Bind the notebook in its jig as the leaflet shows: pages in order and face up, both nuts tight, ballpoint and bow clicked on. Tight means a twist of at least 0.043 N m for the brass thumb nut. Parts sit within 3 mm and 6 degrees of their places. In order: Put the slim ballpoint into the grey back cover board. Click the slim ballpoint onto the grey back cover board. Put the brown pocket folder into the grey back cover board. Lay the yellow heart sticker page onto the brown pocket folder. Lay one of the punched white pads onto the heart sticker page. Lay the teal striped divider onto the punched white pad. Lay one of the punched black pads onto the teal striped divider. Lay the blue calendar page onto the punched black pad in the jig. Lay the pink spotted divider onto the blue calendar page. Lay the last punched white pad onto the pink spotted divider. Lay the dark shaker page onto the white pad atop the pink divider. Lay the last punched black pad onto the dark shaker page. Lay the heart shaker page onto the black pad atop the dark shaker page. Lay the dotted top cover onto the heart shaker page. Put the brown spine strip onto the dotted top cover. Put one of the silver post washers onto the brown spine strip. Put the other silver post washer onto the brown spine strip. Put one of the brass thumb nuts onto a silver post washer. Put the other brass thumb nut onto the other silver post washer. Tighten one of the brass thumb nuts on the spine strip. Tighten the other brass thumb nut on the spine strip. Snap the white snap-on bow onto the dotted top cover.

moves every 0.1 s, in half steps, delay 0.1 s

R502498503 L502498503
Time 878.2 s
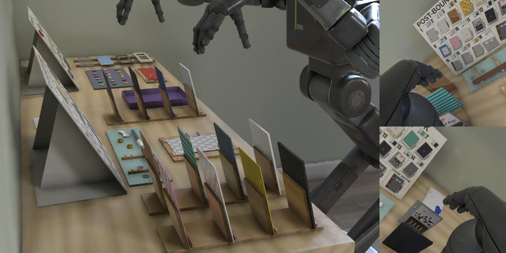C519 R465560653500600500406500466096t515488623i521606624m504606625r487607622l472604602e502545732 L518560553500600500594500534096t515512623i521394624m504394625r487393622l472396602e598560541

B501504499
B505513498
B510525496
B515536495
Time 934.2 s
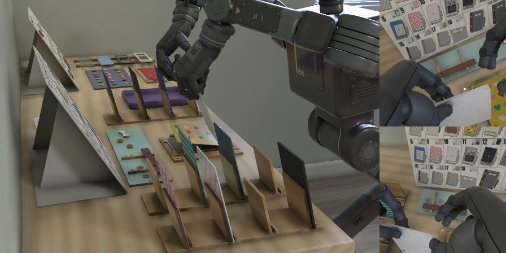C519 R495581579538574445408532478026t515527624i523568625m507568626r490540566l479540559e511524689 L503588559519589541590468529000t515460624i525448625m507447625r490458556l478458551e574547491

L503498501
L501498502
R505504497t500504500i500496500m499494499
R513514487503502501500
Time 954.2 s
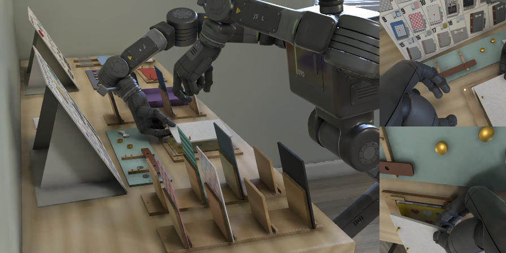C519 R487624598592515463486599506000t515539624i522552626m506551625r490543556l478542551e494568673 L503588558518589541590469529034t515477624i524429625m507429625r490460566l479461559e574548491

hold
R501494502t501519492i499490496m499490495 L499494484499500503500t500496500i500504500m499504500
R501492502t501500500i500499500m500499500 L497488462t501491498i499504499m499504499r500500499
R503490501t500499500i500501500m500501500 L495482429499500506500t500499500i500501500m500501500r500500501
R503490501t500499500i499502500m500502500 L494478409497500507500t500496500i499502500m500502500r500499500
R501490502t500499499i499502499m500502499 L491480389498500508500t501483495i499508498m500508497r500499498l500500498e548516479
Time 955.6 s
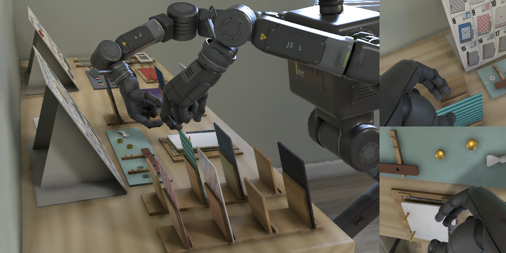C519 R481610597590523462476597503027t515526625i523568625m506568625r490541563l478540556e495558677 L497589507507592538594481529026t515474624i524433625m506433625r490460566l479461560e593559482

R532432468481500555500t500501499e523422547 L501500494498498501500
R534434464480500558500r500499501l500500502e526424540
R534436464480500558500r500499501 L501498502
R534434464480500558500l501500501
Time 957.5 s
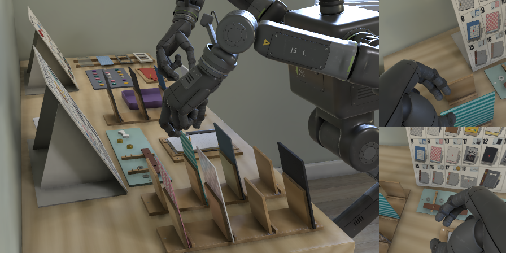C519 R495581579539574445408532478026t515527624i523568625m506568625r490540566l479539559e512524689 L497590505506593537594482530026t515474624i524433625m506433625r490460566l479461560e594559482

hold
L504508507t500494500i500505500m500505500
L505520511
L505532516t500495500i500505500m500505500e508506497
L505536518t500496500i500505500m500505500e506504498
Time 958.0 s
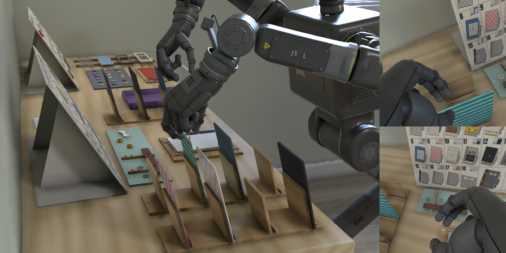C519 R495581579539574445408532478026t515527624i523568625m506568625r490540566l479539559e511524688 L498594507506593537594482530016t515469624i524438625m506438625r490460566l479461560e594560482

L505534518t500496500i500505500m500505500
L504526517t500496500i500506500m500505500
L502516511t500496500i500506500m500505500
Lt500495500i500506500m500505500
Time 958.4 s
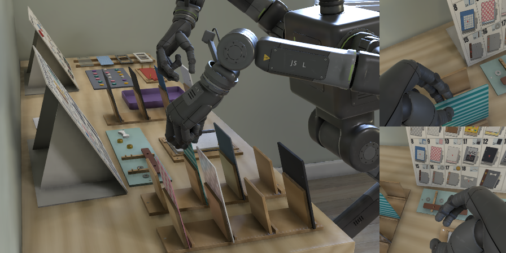C519 R495581579539574445408532478026t515527624i523568625m506568625r490540566l479539559e512524689 L498600509506593537594482530005t515464624i524444626m506444625r490460566l479461560e595561482

Lt500495500i499505500m500505500
Lt500495500m500504500
Lt501493497i499505498m500503498
L501494502t502478490i497511495m499509494r500500497l500500498
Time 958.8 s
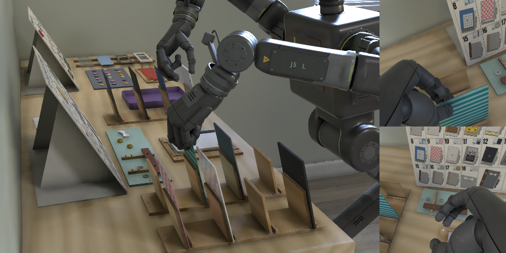C519 R495581579539574445408532478026t515527624i523568625m506568625r490540566l479539559e511524688 L498600509506593537594482530000t515461625i524448626m506448626r490460566l479461560e595561482

L500478504t505466481i495517491m498516490
L500456512t506463478i495519490m498517489r500500497l501500497
L496440543t506464479m498518489r500500497
L490438577i494518491r500500497l501499498
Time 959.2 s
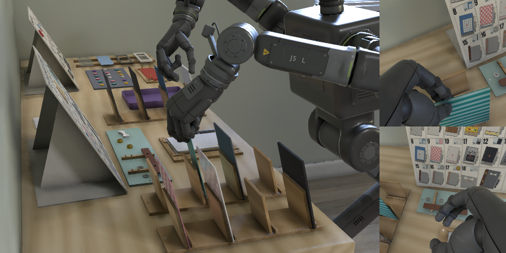C519 R495581579539574445408532478026t515527624i523568625m506568625r490540566l479539559e511524689 L498593512506593537594482530000t515458623i523449625m507448625r490460563l479461557e594559482

L479454608r500500497l500500498e446468516
L474478623t506465480i495519490r500500497l500500498e437466524
L484494631502502496500e436466526
R501498502 L505498630504500491500r500499497l500499498e442474525
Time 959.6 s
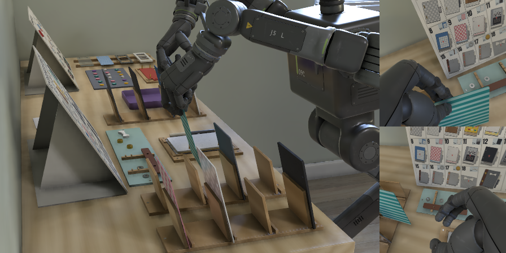C519 R495581579539574445408532478026t515527624i523568625m506568625r490540566l479539559e511524688 L494588534507593537594481530000t515458623i524450625m506448625r490460559l479460554e583553486

L530496621506500487500e453478523
L547498607505500485500e467480519
L547498581505500485500i494518491r499499499l500499498e478482514
L537500555504500488500
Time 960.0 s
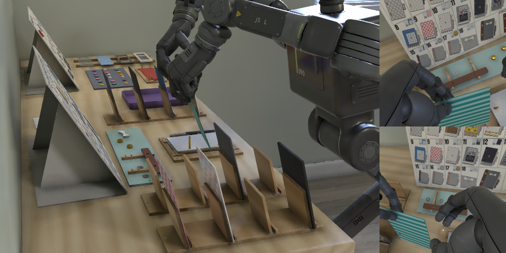C519 R495581579539574445408532478026t515527624i523568625m506568625r490540566l479539559e511524688 L501588555515590540591472529000t515458623i524449625m506448625r490459557l478459552e575549490

L518496529
L509498511501502497500i495519490r500498499
hold
hold
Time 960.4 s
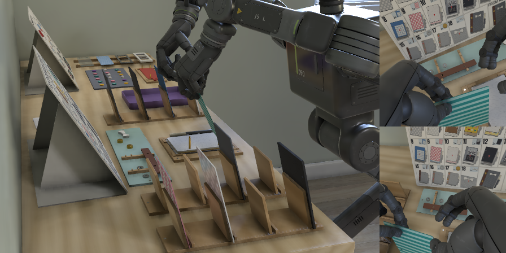C519 R495581579539574445408532478026t515527624i523568625m506568625r490540566l479539559e512524688 L504588559518590541591469528000t515458623i523449625m506448625r490457556l478458551e574548491

hold
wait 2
L498498501
hold
hold
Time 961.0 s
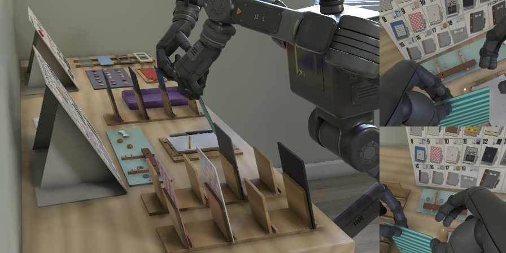C519 R495581579539574445408532478026t515527624i523568625m506568625r490540566l479539559e512524688 L503588558518589541591469528000t515458623i524449625m506448625r490457556l478458551e574548491

hold
R512510492502504499500t500501500i500498500m500498500
R521524482502510499500t500504500i500496500m500496500
R529532474502512496500
R527530476502512496500t500503500i500496500m500496500
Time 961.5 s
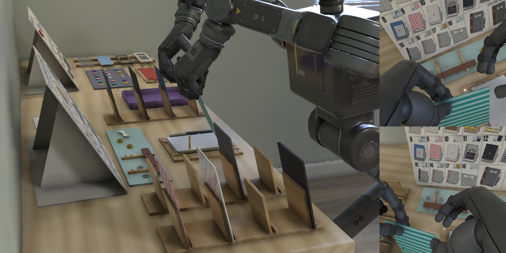C519 R497584576537574444407533482022t515529624i523565625m506565625r490540566l479539559e512521684 L503588558518589541591469528000t515458623i524449625m506448625r490457556l478458551e574548491

R516518485t500503500i500496500m500496500
R507506496t500503500i500496500m500496500
Rt500503500i500496500m500496500
R502498503t500503500i500496500m500496500
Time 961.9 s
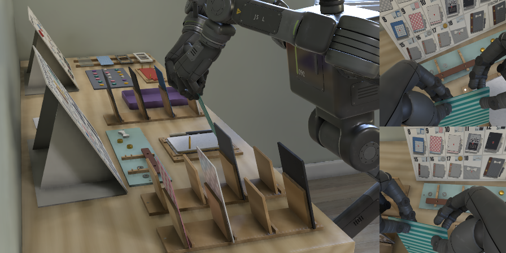C519 R500588573536574443407535486013t515533624i523560625m506560625r490540566l479539559e512520680 L503588558518589541591469528000t515458623i524449625m506448625r490457556l478458551e574548491

Rt500503500i500496500m500496500
Rt500503500i500496500m500496500
Rt500503500i500495500m500496500
Rt500504500i500495500m500496500 Lt504473486i496514493m499514492
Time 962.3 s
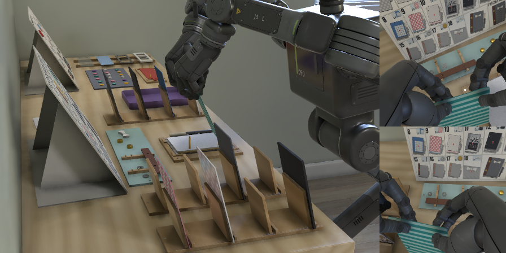C519 R500588573536574443407535486005t515536624i523555625m506555625r490540566l479539559e512520680 L503588558518589541591469528000t515458623i524449625m506448625r490457556l478458551e574548491

Ri500496500m500496500 Lt501490497i499505498m500505498
Rt500504500i500499500m500497500 Lt500501500i501500500m501500500
Rt500505498i499496498m500497498 Lt501501500i501499500m501499500
Rt503521491i497489495m499491494r500501498l500500498 Lt501501500i500498500m500498500
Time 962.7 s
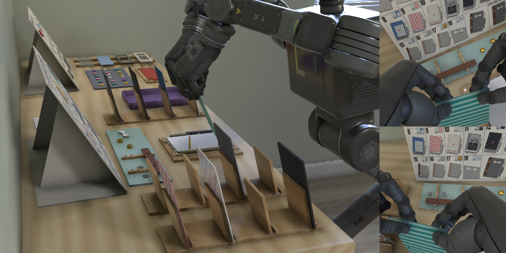C519 R500588574536574443407535486000t515538625i524552626m506552626r490540566l479539559e512520680 L503588558518589541591469528000t514461624i524448625m506447625r490457556l478458551e574548491

Rt505533482i496483492m498485490r500500497 Lt500501500i500497500m500498500
Rt505536479i495481491m498483490r500500497l500500497 Lt500505500i500493500m500494500r500501501l500501501
Ri496481490r500500497 Lt500512500i500488500m500489500r500500503
Rt505534480r500500497l501501498 Lt501516500i500484500m500485500r500501504l501502505
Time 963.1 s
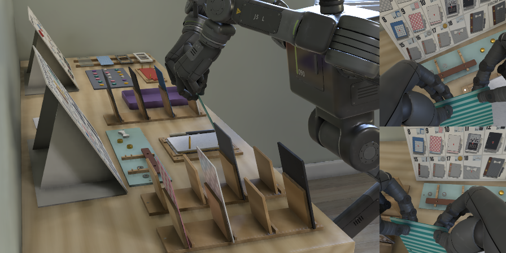C519 R500588573536574443407535486000t515541623i522551625m507551624r490540563l479540557e512520680 L503588558518589541591469528007t514464624i524443625m506442625r490458557l478459551e574548491

Ri495481490r500500497l501501498 Lt501511500r500502507l501501504
Ri494483491m497482489r500500497l500501498 Ll501502504
Lr500501504l501501503
Rr500501497l500500498 Lr500500502
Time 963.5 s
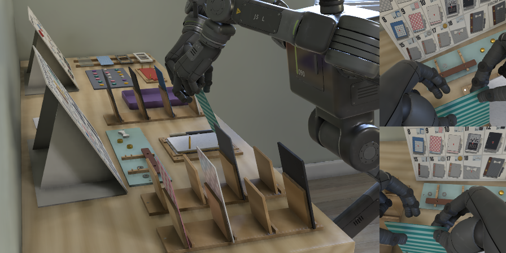C519 R500588573536574443407535486000t515541623i525550625m507552625r490540559l479541554e512520680 L503588558518589541591469528033t515477624i524429625m506429625r490460564l479461556e574548491

Lr500500502l500500502
R500500504501500497500t505534480l500501498
R491508515502502489500r499501499
R481518529507502477500 Ll500499501
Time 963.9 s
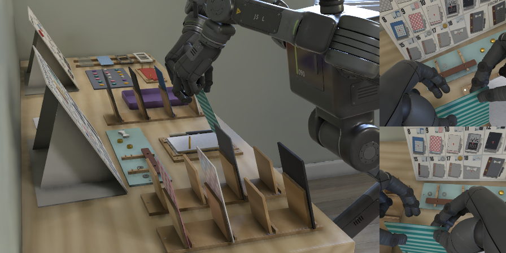C519 R500588574537574443408536486000t515541623i525550625m507552625r490541557l478541552e511521681 L503588558518589541591469528034t515478624i524429625m506429625r490460566l479462559e574548491

R471528540510498463500
R465532546512496452500m497482488r500501499l500500499
R462534548512492445500
R464534547513492442500
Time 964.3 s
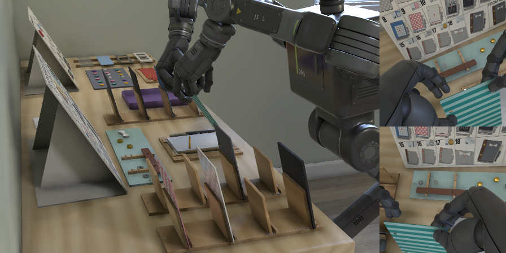C519 R495593581555565448420559489000t515541623i525550625m507552625r490542556l478542551e504535686 L503588558518589541591469528034t515478624i524429625m506429625r490460566l479461560e574548491

R466540548514494441500
R469544548520496442500e473562477
R476548548527498445500
R481554548532502446500
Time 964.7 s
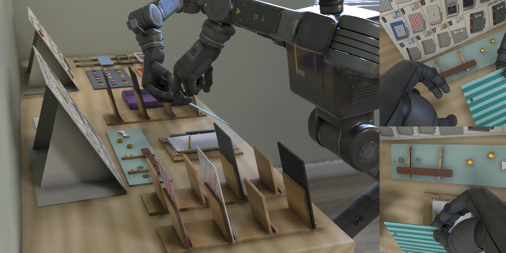C519 R489601591579544457450586495000t515541623i525550625m507552625r490542556l478542551e498549683 L503588558518590541591469528034t515478624i524429625m506429625r490460566l479461560e574548491

R485560550534504450500
R488564548535504454500
R493560533526502469500
R497552518514502484500
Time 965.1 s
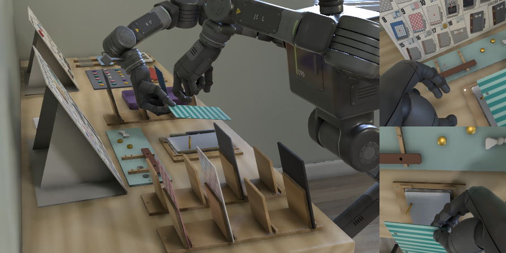C519 R486612600589524462481597517000t515541623i525550625m507552625r490542556l478542551e495559676 L503588558518590541591469528034t515478624i524429625m506429625r490460566l479461560e574548491

R501532509
R502514503502500499500
Rt506534480r500501500
hold
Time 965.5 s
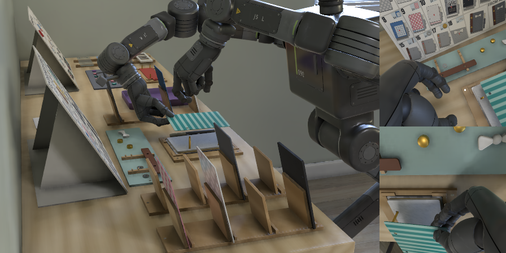C519 R486618602590522463485597521000t515541623i525550625m507552625r490543556l478542551e495562674 L503588558518590541591469528034t515478624i524429625m506429625r490460566l479461560e574548491

hold
hold
R505498492506500501500
R507498486510500501500e501488471
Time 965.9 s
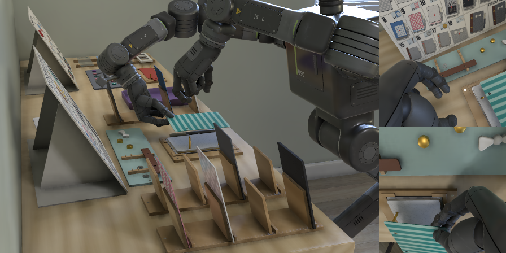C519 R486618601590523463485596522000t516541623i525550625m507552625r490543556l478542551e495562674 L503588558518589541591469528034t515478624i524429625m506429625r490460566l479461560e574548491

R508498483510500501500
R507498486510500501500 L503498501
R506500491
R504498495
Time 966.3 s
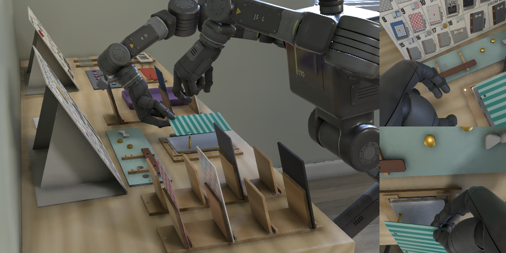C519 R487618598590525465484595528000t516541623i525550625m507552625r490543556l478542551e495560669 L503588558518589541591469528034t515478624i524429625m506429625r490460566l479461560e574548491

R502498499503500501500
hold
hold
R502508503
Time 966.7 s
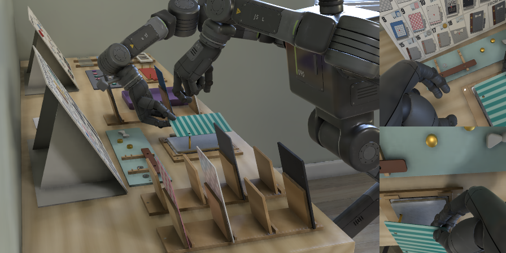C519 R487618598590526465484594529000t516541623i525550625m507552625r490543556l478542551e495560668 L503588558518589541591469528034t515478624i524429625m506429625r490460566l479461560e574548491

R502516503497498499500
R502520503
R501516502
R501508502
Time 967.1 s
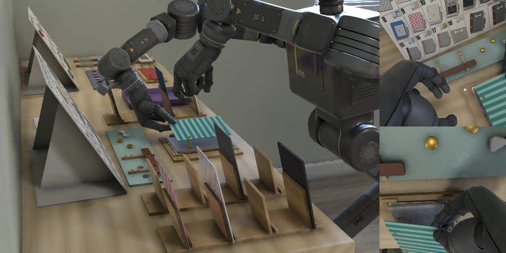C519 R487622598591525466484595528000t516541623i525550625m507552625r490543556l478542551e494562668 L503588558518589541591469528034t515478624i524429625m506429625r490460566l479461560e574548491

hold
hold
Rt505527487i495487494m498486492
R501494502t502510496i498495498m499495497
Rt500499500i500501500m500501500
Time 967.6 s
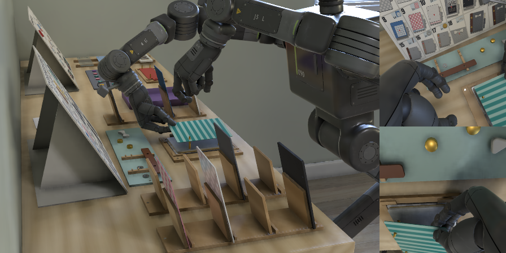C519 R487622598591525466484595528000t516541623i525551625m506552625r490543556l478542551e494562668 L503588558518589541591469528034t515478624i524429625m506429625r490460566l479461560e574548491

R501494502t500499500
R503494501t500499500i500502500m500502500
R499494503t500499500i500502500m500502500
R485492507t500495500i501507500m500507500r500499501l500499501
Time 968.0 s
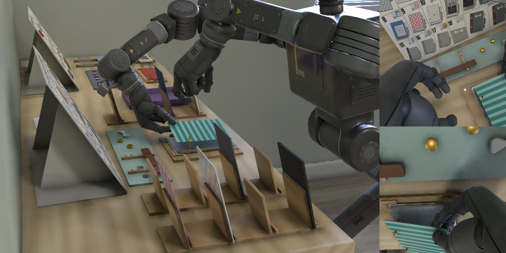C519 R487621598591525466484595528000t515538624i525553625m507554625r490543556l478542551e494562668 L503588558518589541591469528034t515478624i524429625m506429625r490460566l479461560e574548491

R471486514t500489500i500512500m500511500r500500503
R465458515499500503500t500489500i500512500m500511500r500499505l500499504
R470426519496500509500i499508500r500497505
R474402538487496525500i499504500r500498505l501499506
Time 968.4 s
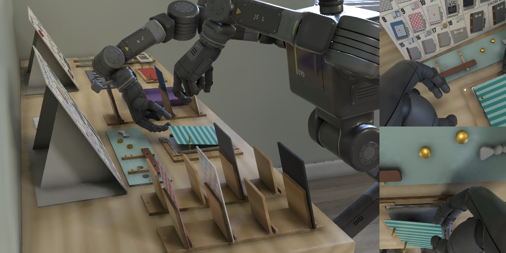C519 R481616600590526466483595528023t515528624i525565625m507566625r490542560l478540553e495559668 L503588558518589541591469528034t515478624i524429625m506429625r490460566l479461560e574548491

R478398559478494543500t500499501r500499505e521418596
R478398573472492553500l501499504e535416622
R478404578470492557500e545428623
R476412582471492559500e552456626
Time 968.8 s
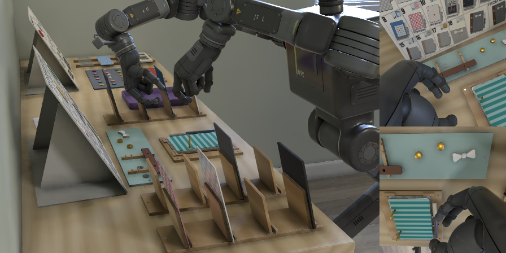C519 R476598611581546464456589513027t515526625i524567625m507567625r490540565l479539559e501544689 L503588558518589541591469528034t515478624i524429625m506429625r490460566l479461560e574548491

R472420587471492559500e559474626
R466432595471492559500
R460442604470492557500
R453462616472492553500
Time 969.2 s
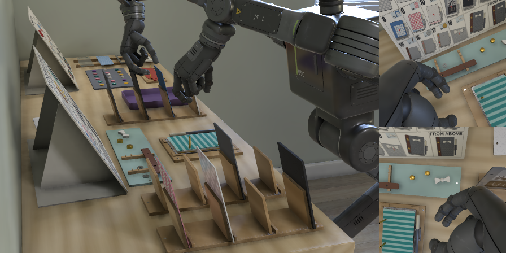C519 R469584628561567456424565494027t515526625i524567625m507567625r490540566l479539559e513542713 L503588558518589541591469528034t515478624i524429625m506429625r490460566l479461560e574548491

R446476624474492552500
R445494625475492549500e563558588
R447508622477494546500e562558574
R454526610484496534500e548548553
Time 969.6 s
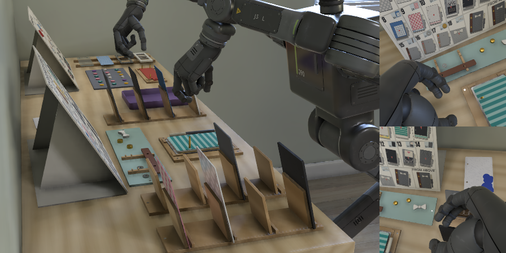C519 R458581652538575446408533480027t515526625i524567625m507567625r490540566l479539559e525553731 L503588559518589541591469528034t515478624i524429625m506429625r490460566l479461560e574548491

R465544594491498523500
R476552567496498512500
R487546546
R495526522
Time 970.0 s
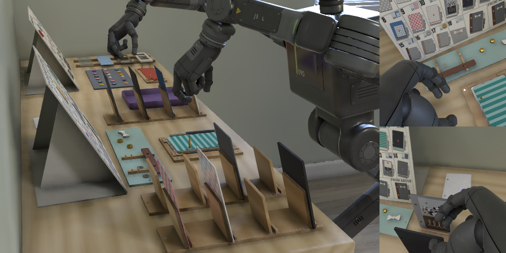C519 R450590668529576442404518477027t515526625i524567625m507567625r490540566l479539559e530560737 L503588559518590541591469528034t515478624i524429625m506429625r490460566l479461560e574548491

R500508507
hold
hold
hold
hold
